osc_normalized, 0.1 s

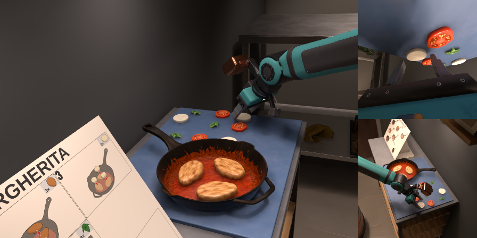R 868 -188 42, 60 -14 -79, 22 97 0, 63. Camera 294 636 518, 66 -61 -44, -71 -70 -8

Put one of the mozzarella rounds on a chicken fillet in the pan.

[0.004, 0.000, -0.016, 0.000, 0.000, 0.000, -0.15]
